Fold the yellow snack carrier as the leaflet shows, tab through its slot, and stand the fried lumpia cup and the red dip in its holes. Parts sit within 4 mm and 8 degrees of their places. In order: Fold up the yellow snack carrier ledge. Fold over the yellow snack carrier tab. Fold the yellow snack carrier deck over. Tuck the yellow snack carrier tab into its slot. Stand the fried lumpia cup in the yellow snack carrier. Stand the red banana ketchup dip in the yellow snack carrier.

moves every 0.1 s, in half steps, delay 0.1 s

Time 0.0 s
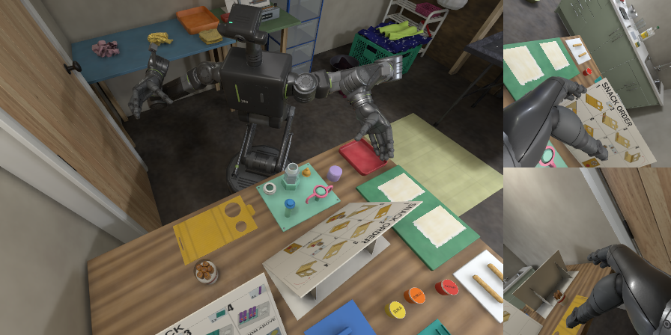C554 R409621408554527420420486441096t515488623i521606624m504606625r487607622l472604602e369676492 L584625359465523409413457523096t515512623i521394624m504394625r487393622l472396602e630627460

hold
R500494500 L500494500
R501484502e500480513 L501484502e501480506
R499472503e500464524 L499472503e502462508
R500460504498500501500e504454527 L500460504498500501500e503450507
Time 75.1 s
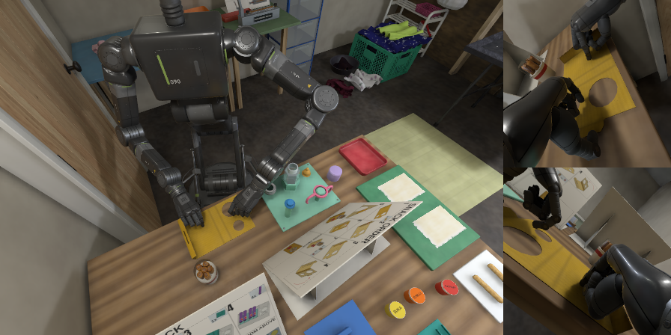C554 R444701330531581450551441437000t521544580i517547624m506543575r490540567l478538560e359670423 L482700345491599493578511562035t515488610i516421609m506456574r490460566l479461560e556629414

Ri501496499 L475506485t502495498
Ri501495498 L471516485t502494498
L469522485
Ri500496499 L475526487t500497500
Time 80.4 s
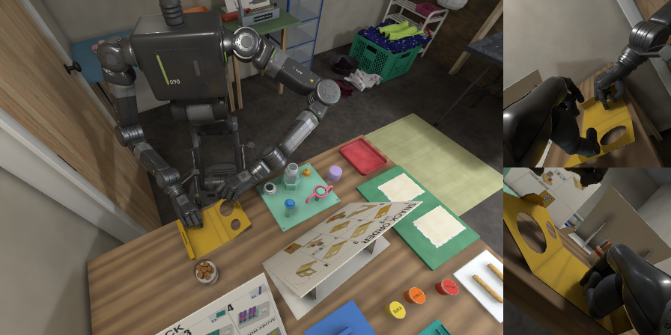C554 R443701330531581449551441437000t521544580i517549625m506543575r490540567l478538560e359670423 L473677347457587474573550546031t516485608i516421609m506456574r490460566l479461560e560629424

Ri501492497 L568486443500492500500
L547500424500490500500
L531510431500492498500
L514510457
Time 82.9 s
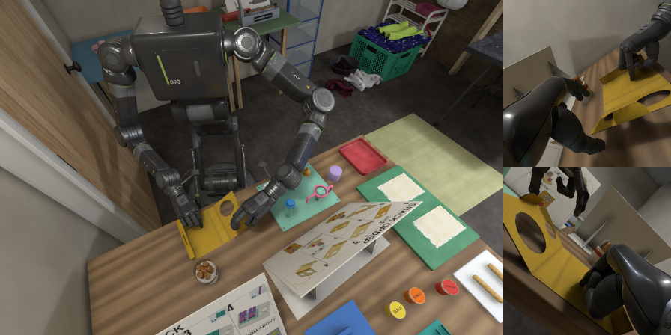C554 R443701329531581450551441438000t521544580i517547624m506543575r490540567l478538560e358670422 L485686328463588471569547555078t515500624i524406625m506405625r490460566l479461560e554635419

Ri501495498 L481510487t500494500i500505500m500505500
L488504491t500494500i500505500m500505500
L490500494t500495500i500505500m500505500
L494494496t500495500i500505500m500505500
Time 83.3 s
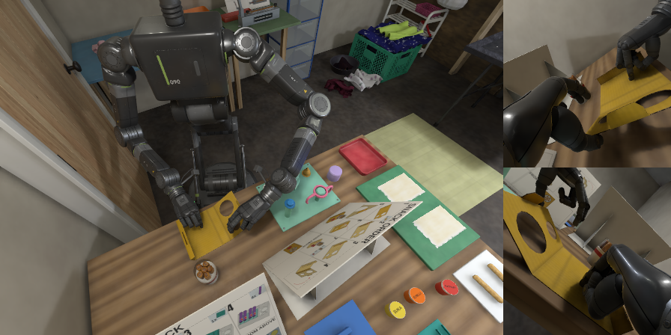C554 R443701329531581450551441438000t521544580i517547624m506543575r490540567l478538560e358670422 L481689326463588471569547555064t515492624i524413625m506412625r490460566l479461560e551638416

L496490496t500495500i500505500m500505500
L498492496t500496500i500505500m500505500
L498492498t500496500i500505500m500505500
L498492498t500496500i500505500m500505500
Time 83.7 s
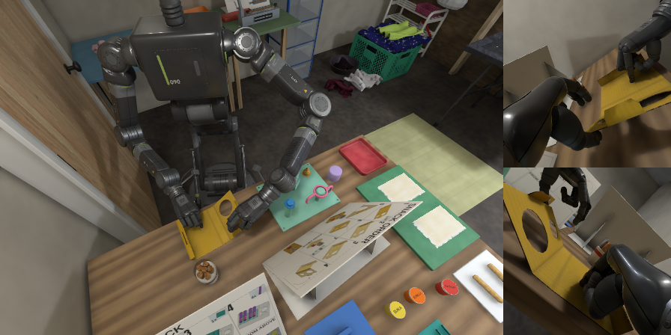C554 R443701329531581450551441438000t521544580i517547624m506543575r490540567l478538560e358670422 L481687325463588471569547555052t515487624i524419625m506418625r490460566l479461560e552637416

L498492498t500496500i500505500m500505500
L498492498t500496500i500505500m500505500
L498492498t500496500i500505500m500505500
L498494498t500496500i500505500m500505500
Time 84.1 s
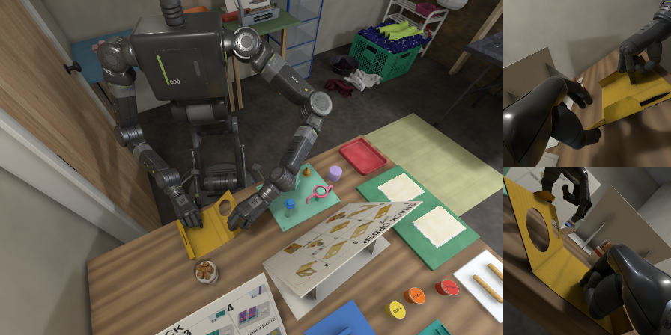C554 R443701329531581450551441438000t521544580i517547624m506543575r490540567l478538560e358670422 L480686326463588471569547555042t515482624i524426625m506425625r490460566l479461560e552636416

L500494498t500496500i500505500m500505500
L500494498t500496500i500505500m500505500
L498496498t500496500i500505500m500505500
L498498498t500496500i500505500m500505500
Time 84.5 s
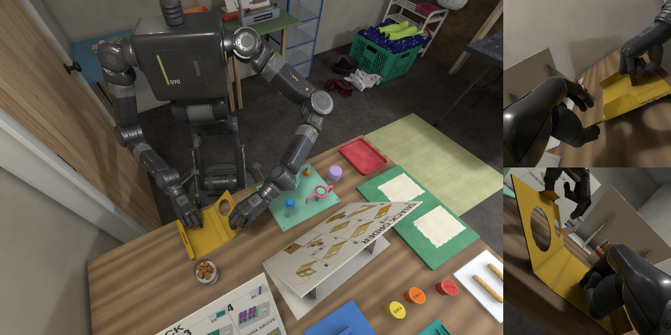C554 R443701329531581450551441438000t521544580i517547624m506543575r490540567l478538560e358670422 L481684326463588471569547555031t515478624i524432625m506431625r490460566l479461560e553635416

Ri501494497 L498498500t500495500i500505500m500505500
L500498500t500495500i500505500m500505500
L500500500t500495500i500505500m500505500
Ri500496498 L502502500t500495500i500505500m500505500
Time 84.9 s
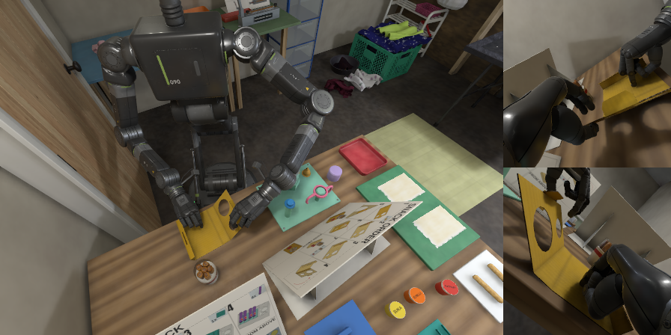C554 R443701329531581450551441438000t521544580i517547624m506543575r490540567l478538560e358670422 L481684326463588471569547555020t515473625i524438625m506438625r490460566l479461560e553634416

L502502502t500495500i500505500m500505500
L502504502t500495500i500505500m500505500
L502504500t500494500i500506500m500505500
Ri502489496 L504504500t500494500i500505500m500505500
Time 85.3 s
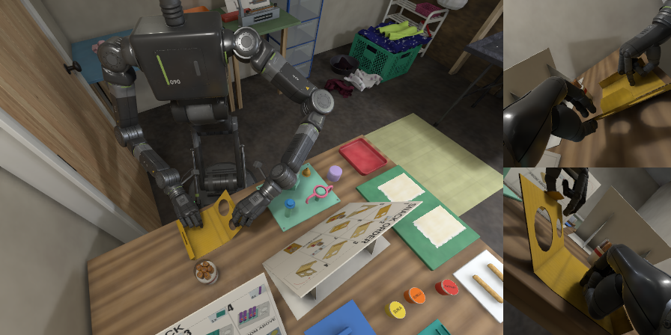C554 R443701329531581450551441438000t521544580i517548624m506543575r490540567l478538560e358670422 L481684327463588471569547555008t515468625i524445626m506444626r490460566l479461560e554634417

Ri501493497 L504502500t500494500m500504500
Ri502490496 L506502502t500497499m500501499
Ri502489495 L506502502t501487495i498506497m500506496r500500498l500500499
Ri502490495 Lt502477490i497511495m499511493r500500497l500500497
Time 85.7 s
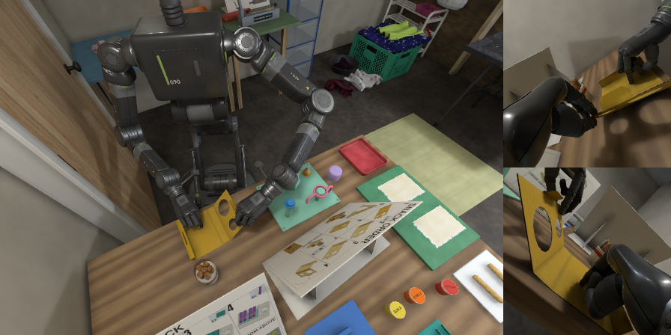C554 R443701329531581450551441438000t521544580i517547624m506543575r490540567l478538560e358670422 L483685328463588471569547555000t515463625i524449626m506447626r490460566l479461560e554635418

Ri502489495 Lt503473487i496514493m499514492r500500497
L500498498t503474488r500500497l501500497
Ri501490496 Lt504474488r500500497
Ri501489495 Li498512495m503514492r500500497l500500498
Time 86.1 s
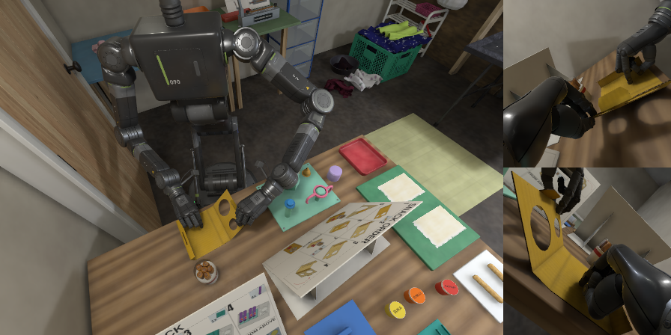C554 R442700329531580449551441438000t521544580i519547624m506543575r490540567l478538560e358670422 L482685328463588471569547555000t513461624i522451625m503448625r490460563l479460557e554635419

Ri501486494 L500494494504500496500r500500497l500500498
L481482485510500490500e506452456
Ri498488494 L465468478515500481500m498512493r500499497l500499498e501428428
L459464474521500475500
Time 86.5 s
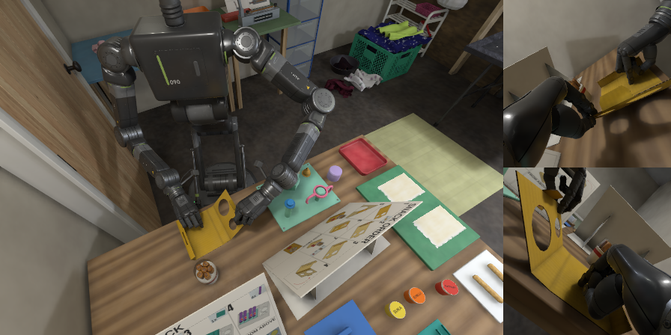C554 R443700329531581450551441438000t521544580i519545624m506543575r490540567l478538560e358670422 L481684327466590473571543556000t515461624i524451625m508449624r491460559l479460554e555631415

L455464472523500473500
Ri502490495 L453466470523500471500r499499499l500499499
Ri502491496 L453470470521498473500
L453474470521498475500
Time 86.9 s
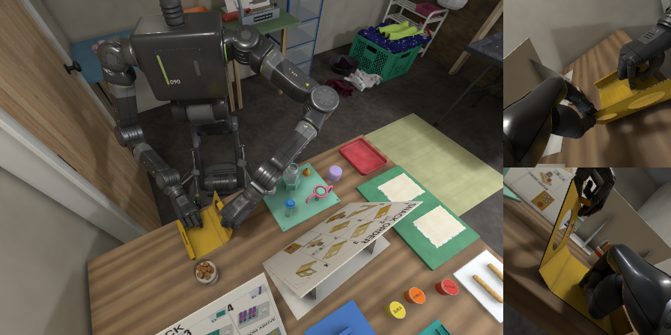C554 R443700329531580450551441438000t521544580i518545623m506543575r490540567l478538560e359670422 L473677322483598488577521560000t515461624i524451625m508449624r490459557l479459552e550619399

L453478470519498475500t504474488r500499499l500499499
Ri500489495 L459484474515500479500
Ri499490495 L467490479511500485500
L479494487508500492500
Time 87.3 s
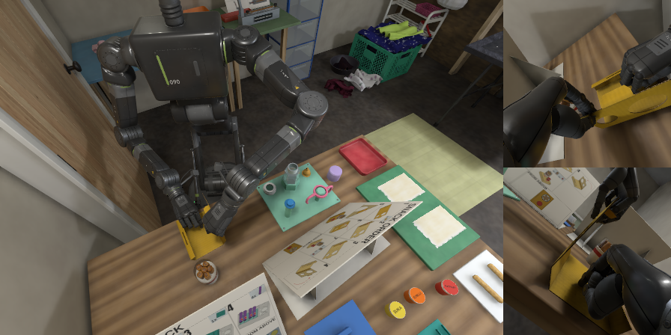C554 R442700329531580450551441437000t521544580i519546624m506543575r490540567l478538560e358670422 L464673317501600501579499562000t515461624i524451625m509449624r490458556l478458551e538614385

R492516500 L492494494
R492494500i503489495e485492489 L506498504
R492472500504502502500i503488495e479490485 L516500509
R492458500508506498500e485492489 L519504511t505474488m496513492r500499500e519496511
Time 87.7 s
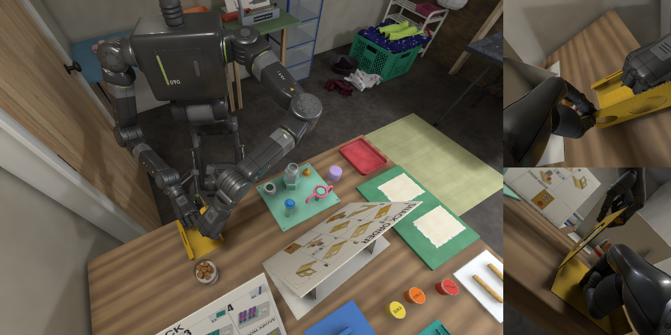C554 R442700329530581450552442437000t521544580i518543623m506543575r490540567l478538560e357669421 L463673316505600504579494562000t515461624i524451625m509449625r490458556l478458551e534613382

R488452499512512493500e492496494 L517510513e514498509
R477450489514518489500i499502501e494494492 L513510511502500496500
R469456477516520489500i499503501e493494486 L504512506506500492500
R462468466518520489500i499503501 L494510498509500488500
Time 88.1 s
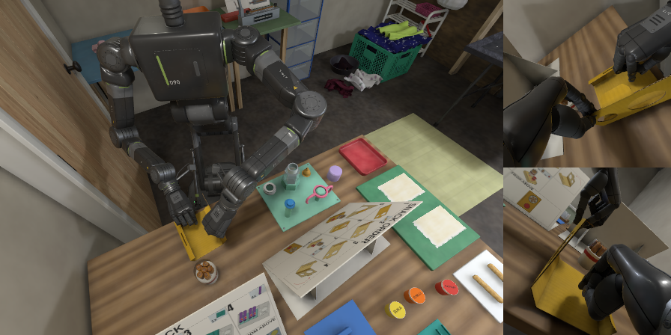C554 R439691328530584454544445429000t521543581i518541622m506543575r490540567l478538560e355668419 L466675318505600504578493562000t516461624i524451625m509449624r490457556l478458551e537612384

R456482458520520489500i500502501 L488510495515500483500
R456494454517520487500 L484510491517500479500
R458502452516518489500i500502501 L482516491517500477500
R460510456512514491500i499502501 L480520491517500477500
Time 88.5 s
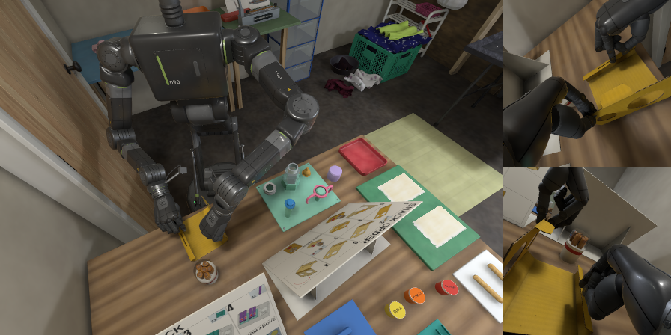C554 R431687320531587461528452417000t521544580i518545624m506543575r490540567l478538560e354666415 L465677317516598514577479560000t516461624i524451625m508449624r490457556l478458551e529611379

R464512460508510496500i499502501 L482520491517500477500
R473510469 L484520491515500481500
R483504481 L486516495511500485500
R492502492 L492510498506500492500
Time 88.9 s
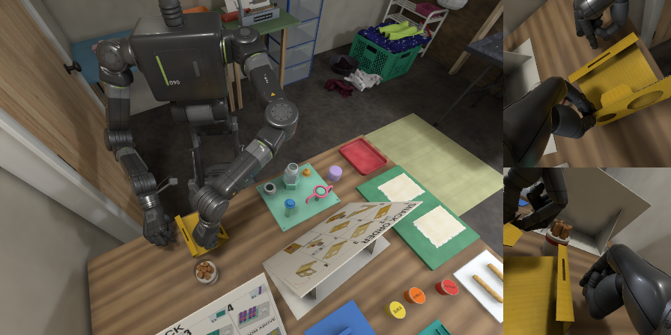C554 R423690311532588464519457412000t521544580i517547624m506543575r490540567l478538560e353664410 L461681315531592525572460556000t516461624i524451625m508449624r490457556l478458551e514611373

L502500504498500500500
L516488509487500515500
L527480517479500525500
L533476521475500531500
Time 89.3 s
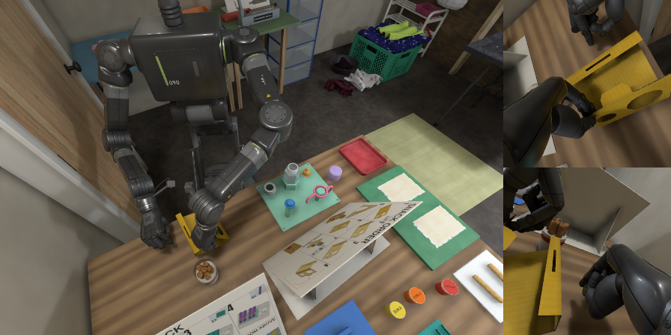C554 R422690310532588464520457412000t521544580i517547624m506543575r490540567l478538560e353664410 L461682315531592524572461557000t516461624i524451625m508449624r490457556l478458551e515611373

L527478519477500531500e588506546
L514484507481504525500e558506535
L504490500485506521500
L500492496487506517500
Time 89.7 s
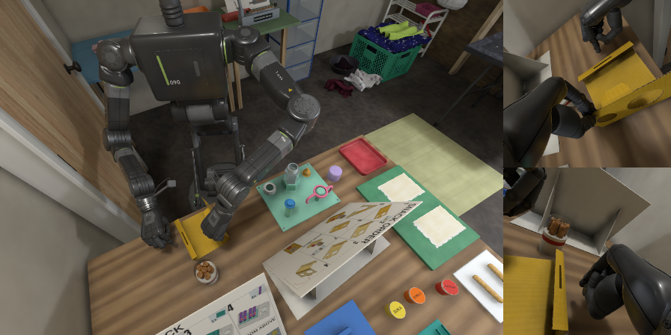C554 R422690310532588464520457412000t521544580i517547624m506543575r490540567l478538560e353664410 L466678317512599509578486560000t516461624i524451625m508449624r490457556l478458551e533612381

L500492496491506514500
L500494500494504508500
hold
hold
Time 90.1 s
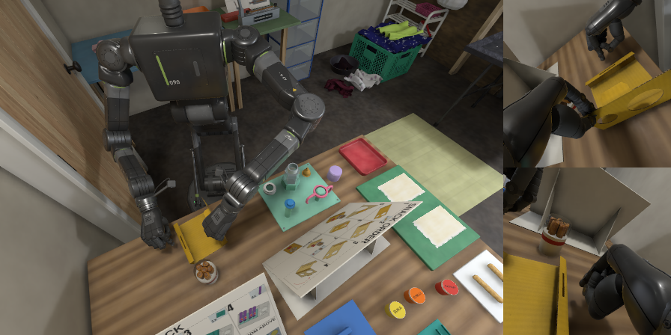C554 R422690310532588464520457412000t521544580i517547624m506543575r490540567l478538560e353664410 L466677316502600501582498558000t516461624i524451625m508449624r490457556l478458551e537614385

L498498502
hold
Lt506474488m496513493
R502498506 L498496506
hold
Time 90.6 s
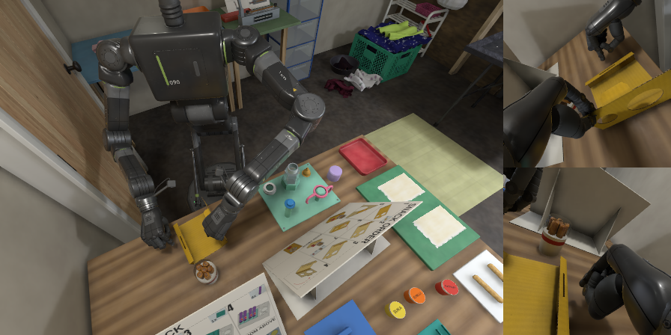C554 R422690310532588464520457412000t521544580i517547624m506543575r490540567l478538560e353664410 L465677316502600501582498558000t516461624i524451625m508450624r490457556l478458551e537614385

hold
hold
Lt503485494i499501499m498505497r500503501l501502502
Lt500513500i501495501m501494500
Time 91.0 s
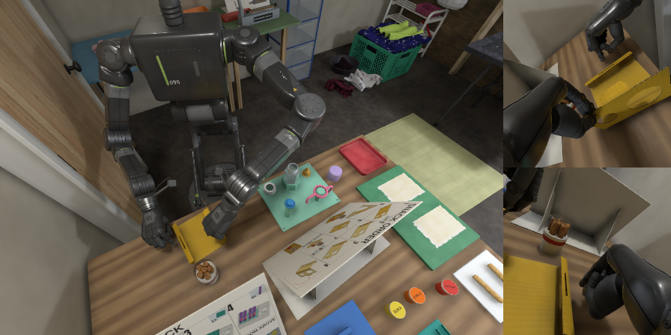C554 R423690310532588464520457412000t521544580i517547624m506543575r490540567l478538560e353664410 L465676317502600501582498558000t517461624i524450625m508450624r490457556l478458551e537614385

Lt503522503i500495501r500503501l501502502
Lt506524503i499494501m501494500r500503501l501502502
Lt501524500i499494501m499492501r500502501l502502501
Lt496523498i498494500m499492501l501501501
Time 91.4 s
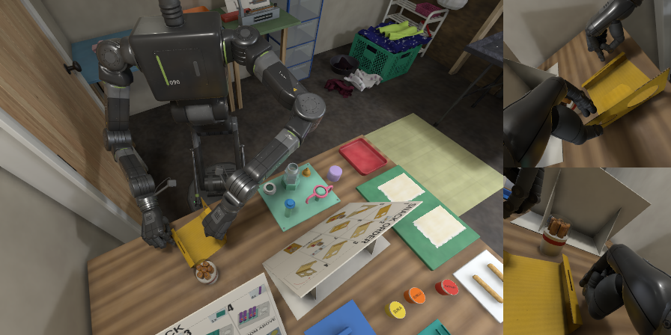C554 R423690310532588464520457412000t521544580i517547624m506543575r490540567l478538560e353664410 L465676317502600501582498558024t521483626i524443627m509443624r490462558l479461554e537614385

Lt494515498i498494500m499492501
Lt496507499i498494500m498491501
Lt498501500i498492501m498491502
Li499491501m497491501
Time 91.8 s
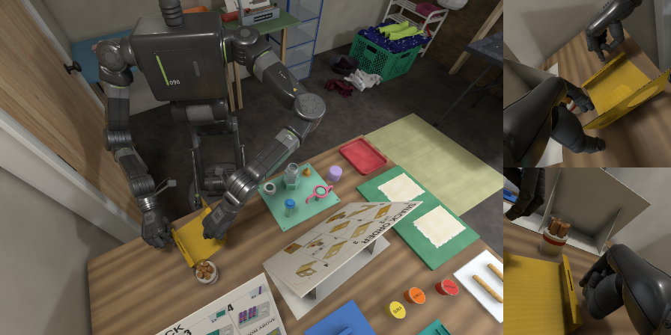C554 R423690310532588464520457412000t521544580i517547624m506543575r490540567l478538560e353664410 L465676317502600501582498558052t515500624i522435627m507432626r490462559l479462554e537614385

Lt500499500i499492500m498491500
Li500492500m498492500
L498492504498500502500i500492500m499491500
R502504496500496500500 L500466510492498510500i500491500m500491500
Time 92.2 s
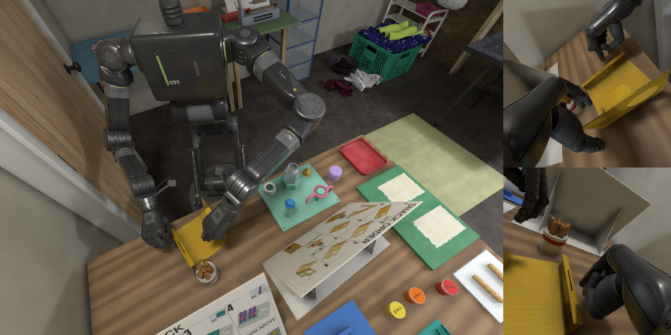C554 R423690310532588464520457412000t521544580i517547624m506543575r490540567l478538560e353664410 L465676317502600501582498558062t515500624i521424627m504420627r490462559l479462554e537614385

R504510490500490500500 L505444520489498517500i500491499m500491499
R503516484500486500500 L516452541485498521500i500492499m500491499
R503518482500484500500 L527478563485496521500i500491499m500493499
R505520480500482500500 L536502578485496521500i500491499e574506587
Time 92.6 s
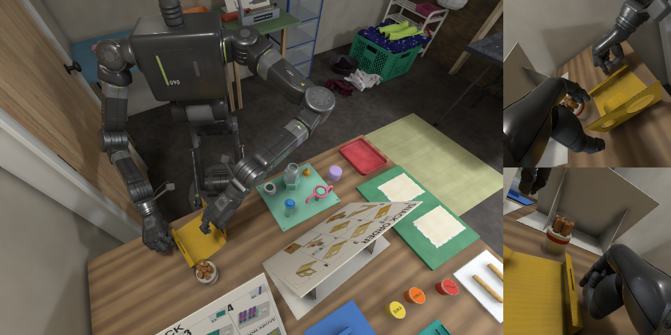C554 R423693307534588467526457413000t521544580i517547624m506543575r490540567l478538560e351661406 L467668322490599492580513558073t515500624i521413627m504409626r490462559l479462554e545613391

R507520482500484500500 L538518584485498523500m500498500e568508593
R509520486500486498500 L529534575485498523500
R512520491500490500500 L516546555485496521500
R510514496500494500500 L503552528491498512500
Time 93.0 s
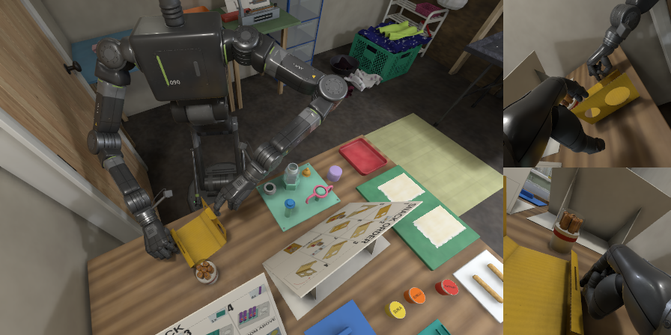C554 R425697304538588471535457417000t521544580i517547624m506543575r490540567l478538560e349655398 L473672336477596482576530558078t515500624i521406626m504406625r490462559l479462554e559616409

R510508502 L492554506
R504502504 L473534483500500502500
L459510472498500502500
R500498502 L457498468496500502500
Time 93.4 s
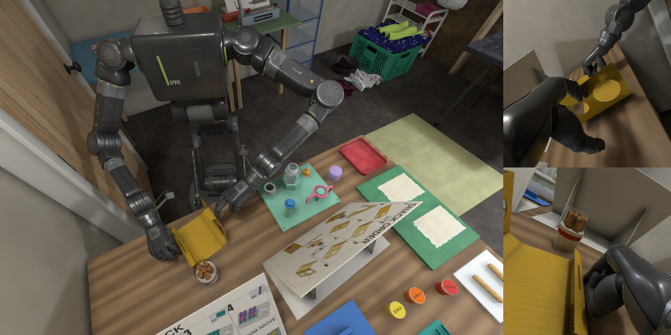C554 R427700304538588472537457417000t521544580i517547624m506543575r490540567l478538560e350655396 L470682337471593478573537557079t515500624i521406626m504406625r490462559l479462554e558621412

L459500470496500504500
R500498504 L461508470496500506500
R500498504 L461514472494500506500
R502498504 L465520474494500504500
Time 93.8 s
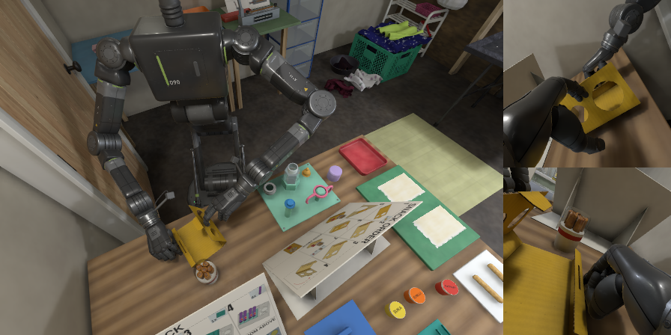C554 R428700304538588472537457417000t521544580i517547624m506543575r490540567l478538560e350655396 L461683330467591475572541556079t515500624i521406626m504406625r490462559l479462554e551626405

L467524475494500504500i501500499
R502498504 L473526479496500504500i501499499
L475524485496500504500e475496471
L478522491496500504500e478474461
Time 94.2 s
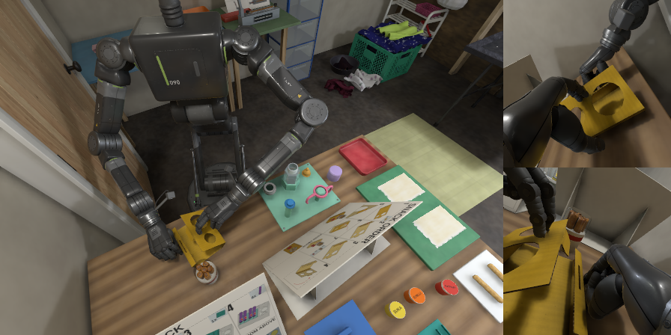C554 R428700304538588472537457417000t521544580i517547624m506543575r490540567l478538560e350655397 L455688325464589473571545555079t515500624i521405625m504406625r490462559l479462554e545629399

L486520493m499499499e480458455
L498510494e489466468
Rt501500500 Li499501501m499498500e495486488
Lm500499500
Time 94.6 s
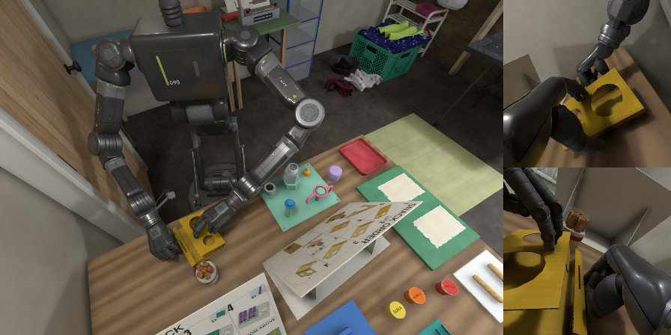C554 R428700304538588472537457417000t521544580i517547624m506543575r490540567l478538560e350655397 L452692323463588471570547554079t515500624i522405625m503405625r490462559l479462554e541623392

Lm501500501
Lm502501501
R500498502t499500500 L498500502m502503501
Lm501504501
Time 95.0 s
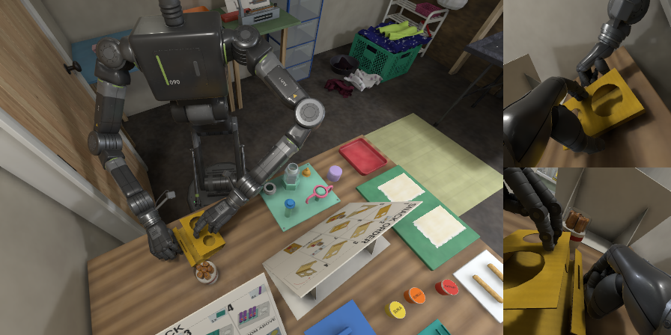C554 R428700304538588472537457417000t522544580i517547624m506543575r490540567l478538560e350655397 L453692323463588471570547554079t515500624i521406626m505404626r490462559l479462554e541623392

hold
Lm499502500
Lm497500499
L500498498m497498498
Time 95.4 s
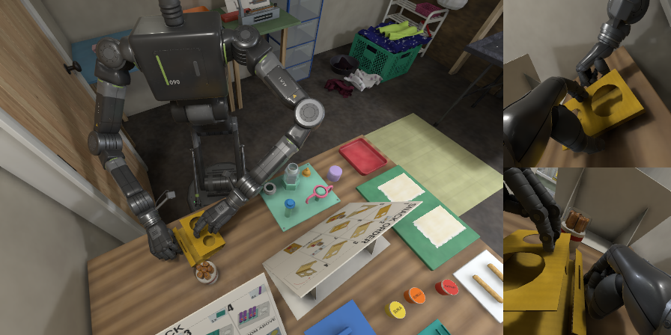C554 R428700304538588472537457417000t521544580i517547624m506543575r490540567l478538560e350655397 L452692323463588471570547554077t515500624i521406626m505408626r490462559l479462554e541623391

R502498504500504500500 L498498490498502502500m497495497e487478479
R502498504500506500500 L495496486496506502500m499494498e481468469
R504498506 L493496488m501497500e483476475
R504496504498502500500t501500500 L492498492502502498500i501499499m502501501e487492487
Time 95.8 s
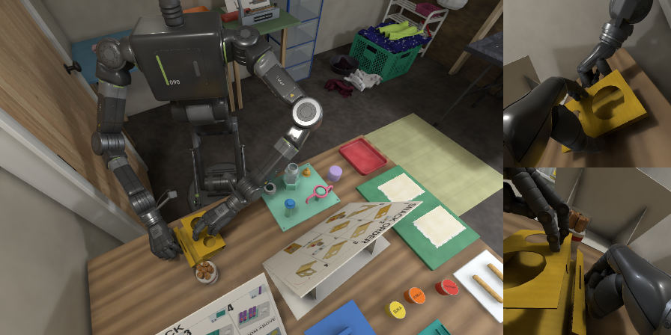C554 R428700305538588471535458417000t521544580i517547624m506543575r490540567l478538560e352657398 L452692321461588471570548552080t515500624i521406626m502403623r490462559l479462554e539619388

R506498506 L490500496504500496500m502503502e490498490
R506498508 L488496497504500496500i501498499e487494489
R506498506 L488496495504500494500
R504496504 L490496492504500494500i500500501m501502500
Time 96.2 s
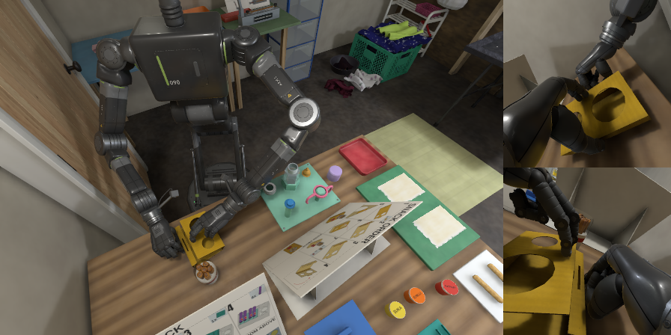C554 R430700306537588470535457417000t521544580i517547624m506543575r490540567l478538560e353658400 L450692320463589473572545553081t515500624i522404625m504404625r490462559l479462554e536617385

Lt500498500m501503500
Lt500497500m500501500
Ri500502501 Lt501495501i499501500
Lt501494501m499499500
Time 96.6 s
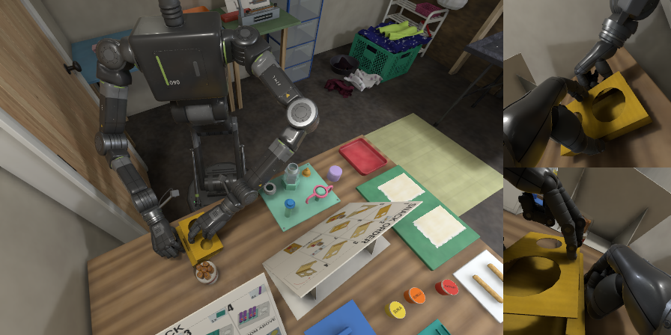C554 R430700306537588470535457417000t521544580i517547624m506543575r490540567l478538560e353659400 L449692319465590475573543553080t515501624i522405626m504406625r490462559l479462554e534616384

Lt501494502
hold
Rt499500500 Lt500496501
Lt500498499
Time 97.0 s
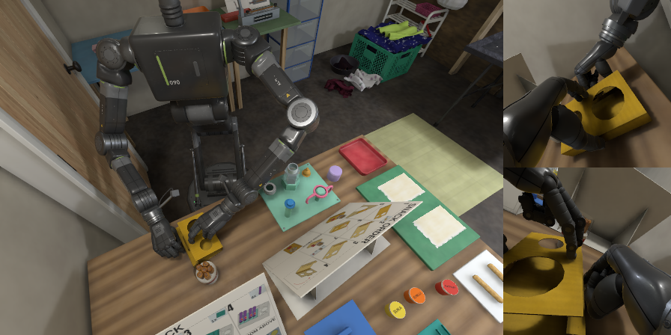C554 R430700306537588470535457417000t521544580i517549625m506543575r490540567l478538560e353659400 L449692319465590475573543553077t515498626i521405626m504405625r490462559l479462554e535616384

Lt499499498
Lt500496498
Rt501500500i500499500 Lm501500500
Lt500499500
